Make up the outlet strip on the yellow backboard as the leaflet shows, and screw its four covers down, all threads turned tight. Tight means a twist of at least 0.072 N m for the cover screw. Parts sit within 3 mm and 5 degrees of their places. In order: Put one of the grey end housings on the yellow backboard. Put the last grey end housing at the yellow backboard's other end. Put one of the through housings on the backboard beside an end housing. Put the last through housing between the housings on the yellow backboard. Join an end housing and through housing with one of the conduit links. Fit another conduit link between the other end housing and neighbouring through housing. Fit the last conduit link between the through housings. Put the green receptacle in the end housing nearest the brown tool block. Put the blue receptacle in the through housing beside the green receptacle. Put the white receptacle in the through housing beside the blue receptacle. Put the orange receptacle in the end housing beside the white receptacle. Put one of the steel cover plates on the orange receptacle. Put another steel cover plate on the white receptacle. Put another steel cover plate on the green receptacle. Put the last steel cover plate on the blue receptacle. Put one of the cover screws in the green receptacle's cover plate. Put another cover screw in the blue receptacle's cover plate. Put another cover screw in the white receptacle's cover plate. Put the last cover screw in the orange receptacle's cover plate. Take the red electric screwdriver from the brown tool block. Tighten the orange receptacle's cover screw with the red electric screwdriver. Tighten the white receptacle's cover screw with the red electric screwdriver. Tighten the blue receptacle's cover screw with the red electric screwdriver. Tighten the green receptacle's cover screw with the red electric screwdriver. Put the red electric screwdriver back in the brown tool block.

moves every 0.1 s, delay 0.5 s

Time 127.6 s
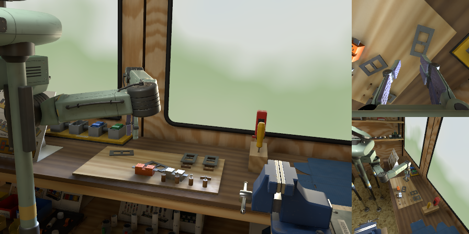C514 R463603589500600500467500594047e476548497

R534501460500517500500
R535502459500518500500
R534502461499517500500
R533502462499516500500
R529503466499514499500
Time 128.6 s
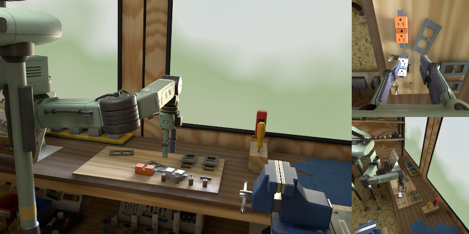C514 R500604544499600500531500595047e463550460

R500502500
R500501501
hold
hold
hold
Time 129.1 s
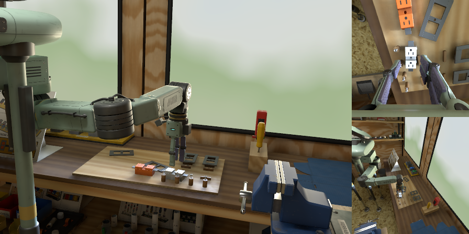C514 R504609538499600500539500592047e462552458

R500504500500500499500
R500509501
R500514501
R500517501
R500514501
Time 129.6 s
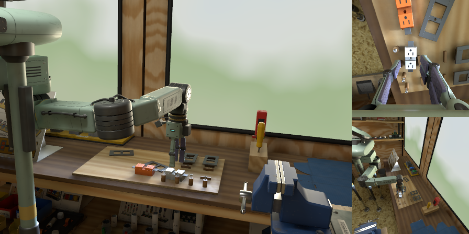C514 R504609538500600500539500592047e463552458

R500509500
hold
hold
R500500500499500500476
hold
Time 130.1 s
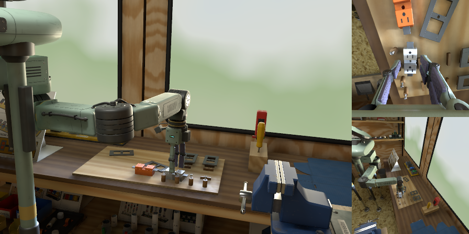C514 R504616539500600500539500592047e463555459

R500500500500500500500
hold
hold
hold
hold
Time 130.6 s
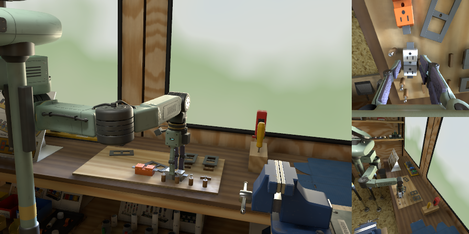C514 R504617539500600499539501592040e463556459

hold
hold
hold
R500494500
R500487500
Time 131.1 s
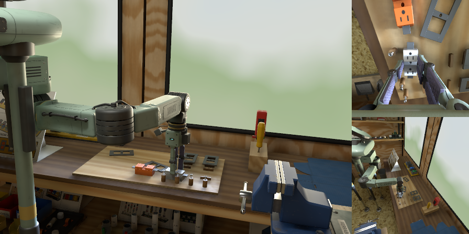C514 R504617539500600499539500592032e463556459

R500480500
R500476500
R500479500
R500486500
hold
hold
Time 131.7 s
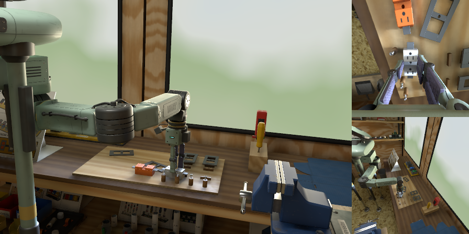C514 R504613539500600500539500592032e463553459

R500500500
hold
R499499501
R494499505500498500500
R487498512500495500500
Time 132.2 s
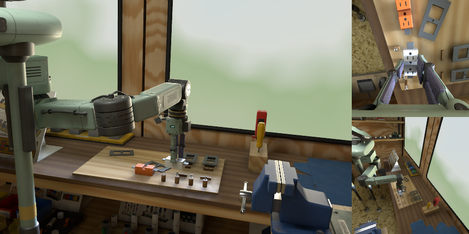C514 R504606539500600500539500592032e463550459

R477495522500491500500
R468493531500487500500
R464492536500485500500
R462492537500485500500
R462492536500485501500
R461492537500484501500e513500532
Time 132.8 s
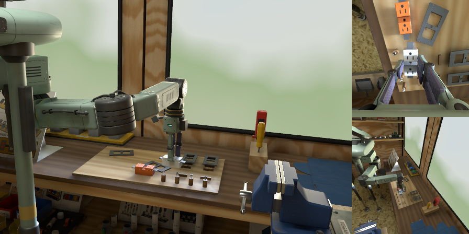C514 R499605544500600500532500595032e464549461

R461492538500484501500e512498534
R461493538500484500500e511496538
R462492537501485500500e509495539
R461492538501485501500
R461494538500485501500
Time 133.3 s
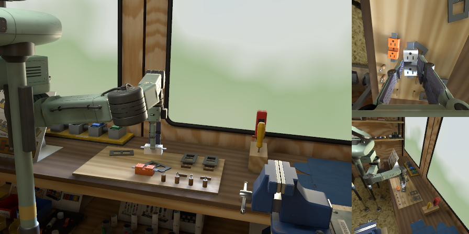C514 R479600565501600499503501600032e471547476

R461495538500484500500
R461495537501484500500
R461496537501484501500
R462497537500485501500
R461498538500485500500
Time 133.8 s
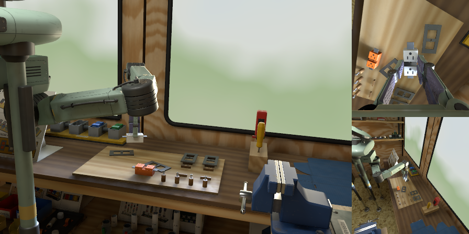C514 R458597586500600499474501597032e476544498

R461498538501485500500
R461499537501484500500
R461500538501484500500
R461501537501485500500
R461501537501485501500
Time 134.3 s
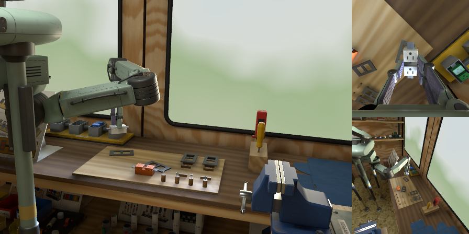C514 R437595607500600499447501585032e474542526

R462502538501485501500
R461502538501484500500
R461503538501484500500
R461502537501485500500
R462502537501485500500
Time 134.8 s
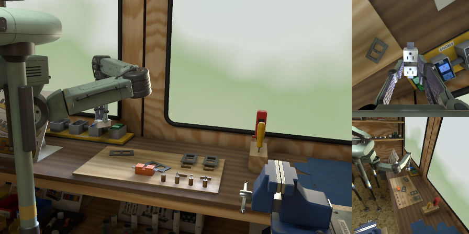C514 R419595626500600499427501568032e467542548

R462503537501485500500
R464504535501486500500
R470508529501488500500
R480514521501491500500
R491517511
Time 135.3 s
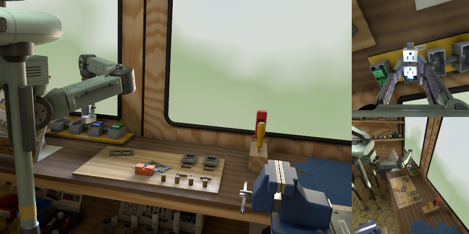C514 R396596649500600499409500541032e446544575

R498517504
R501512501
R501505500
R501502499
R501502500
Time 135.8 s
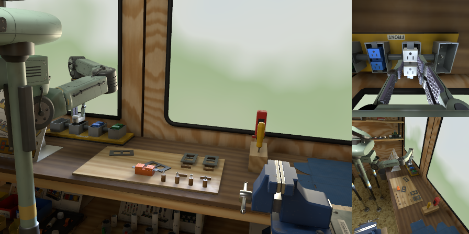C514 R382602663500600499403500523032e430548587

R500502500
hold
hold
hold
hold
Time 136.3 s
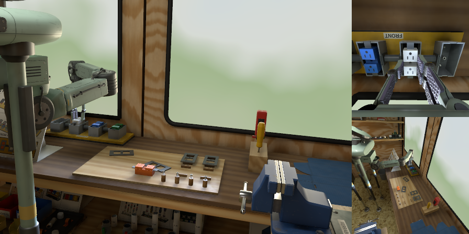C514 R383605663500600500403500524032e431550587

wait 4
R500502500
R501503501
R501504501501500500500
R500504500
R500504500
R500504500
hold
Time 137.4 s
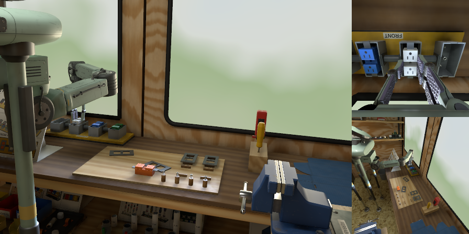C514 R382606663500600500403500524032e431550587

R500504500
hold
hold
R499502500
R499500500
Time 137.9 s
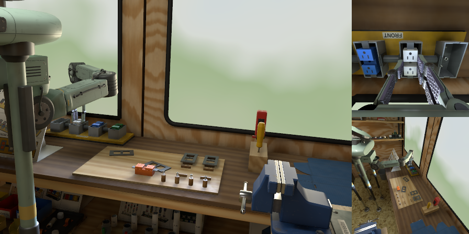C514 R383607663500600500403500524032e431551587

hold
R500501500
R500502500
R500503500
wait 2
R500501500
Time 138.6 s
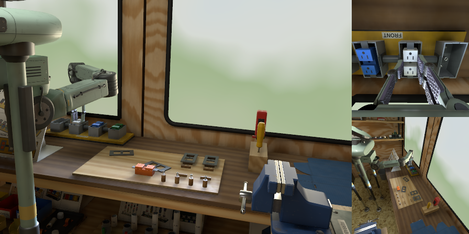C514 R382607663500600501403500524032e431550587

R500500500499500500512
hold
R500500500500500500500
hold
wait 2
R500493500
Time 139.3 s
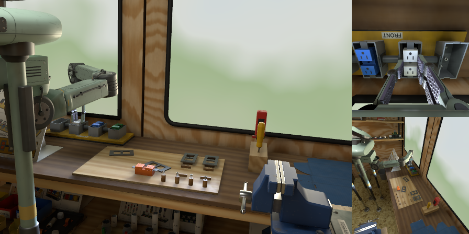C514 R382608663500600500403500524034e431551587

R501486499
R506486493500503500503
R513491485500506500500
R522496475500510500500
R530498466500514500500
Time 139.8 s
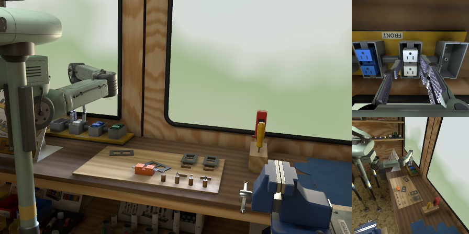C514 R382608663500600500403500524044e431550587

R534499461499515500500
R534500460499516501500
R534500460499516501500
R535500459499516500500
R535500459499517500500
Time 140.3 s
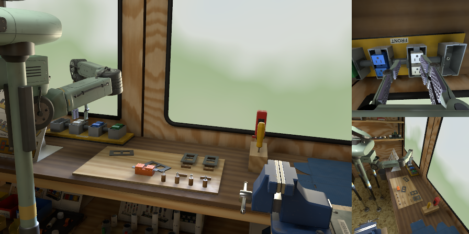C514 R388603657500600501405500532047e439547582

R535500459499517500500
R535500459499516500500
R535501458499516500500
R535501459499516500500
R534501460499516500500
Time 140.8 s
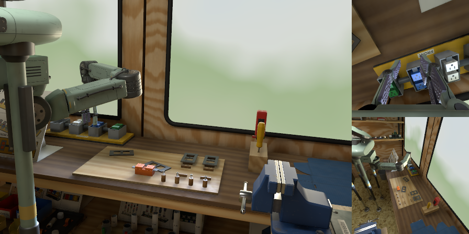C514 R407602632500600501421499561047e463545557

R535501460499516500500
R535501460499516500500
R534501460499516500500
R534501460499516500500
R534501461499516500500
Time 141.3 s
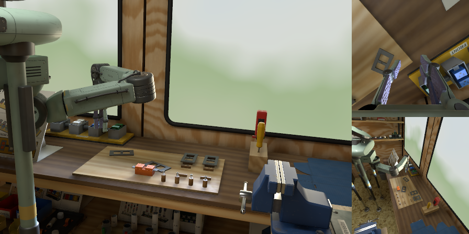C514 R425603610500600501443499582047e474544529

R534501461499516500500
R534501460499516500500
R534501459499516500500
R534501460499516500500
R534502460500516500500
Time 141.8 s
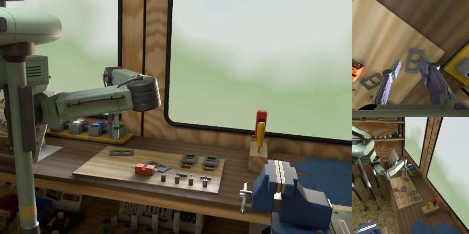C514 R444603587500600501470499595047e476545500

R534502461500516500500
R533502461499515500500
R527503468499512500500
R521505476499510500500
R512509487
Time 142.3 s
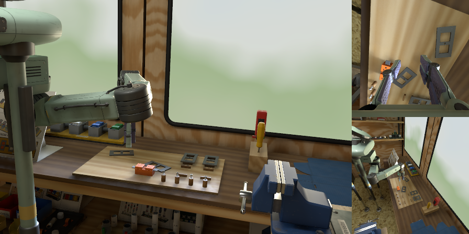C514 R462604565500600500500500600047e469546472

R504512495499502499500
R501509499e501507500
R500505500
R500502501
hold
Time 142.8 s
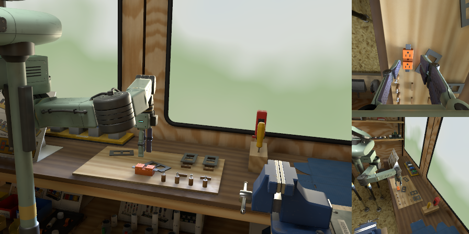C514 R476606547499600500523500597047e462549458

hold
hold
R500504500
R500509499501500500500
R500514499
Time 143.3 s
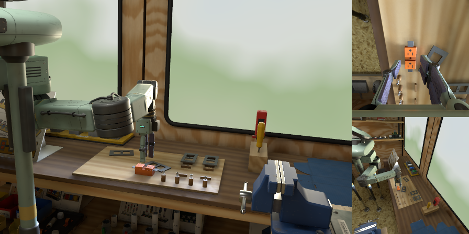C514 R476609547500600500524500597047e462551458

R500517500
R500515500
R500509500500501499500
R500504500
R500501500500500500500
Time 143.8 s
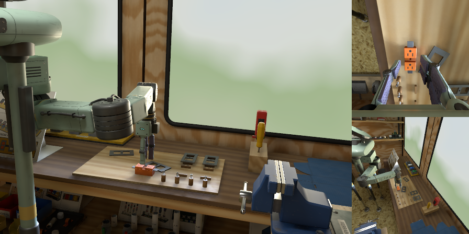C514 R476613547500600500524500597047e462553457

hold
R500500500500500500476
hold
hold
hold
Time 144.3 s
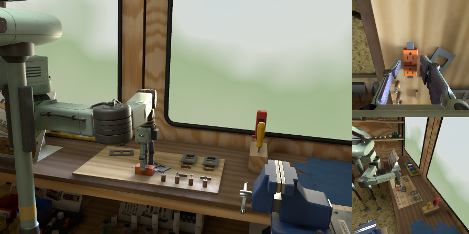C514 R476617547501600500525500597047e462555457

hold
hold
hold
hold
hold
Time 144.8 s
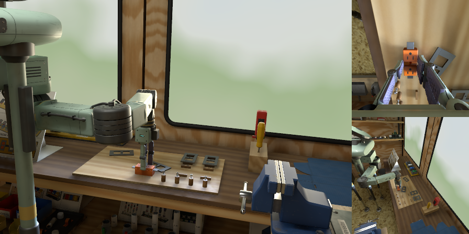C514 R476617547501600500525500597033e462555457

hold
R500494500
R500487500
R500479500
R500476500
R500480500
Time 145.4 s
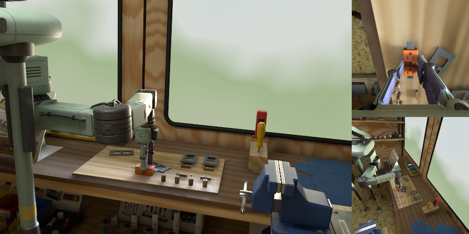C514 R476617547501600500525500597032e462555457

R500487500
R500494500
hold
hold
hold
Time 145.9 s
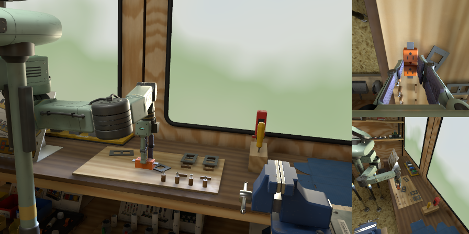C514 R476608547501600500525499597032e461550457

R494499506500498500500
R487497513500495500500
R477495522500491500500
R469494530500488500500
R464493536500486500500
R462492537500486500500
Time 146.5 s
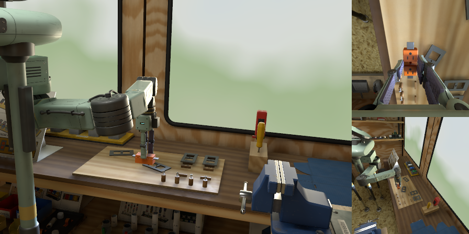C514 R476606547501600500525500597032e461549457

R461492537500486501500
R461492537500486501500
R461492538501486500500
R462492537501486500500
R462492537500486501500
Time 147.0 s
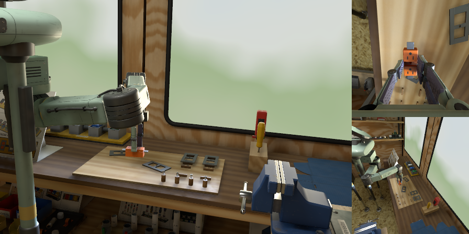C514 R463603560501600500507500600032e468546470

R463493537500486501500
R462494537501485500500
R462494537501485500500
R462495537501486500500
R462496537500486500500
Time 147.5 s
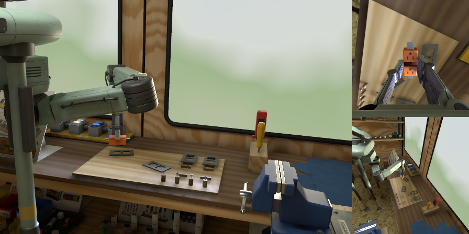C514 R441599583501600500478500598032e476541503

R461497538500486500500
R462498537501486501500
R462499537501486501500
R461500538501486500500
R461500538501486500500
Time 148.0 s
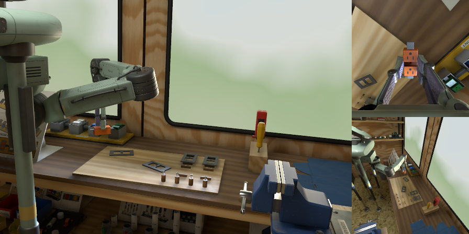C514 R421596604501600500453500588032e472538534

R462501537501486500500
R462501537501485501500
R462502538501485501500
R463503537501486500500
R462502538501486500500
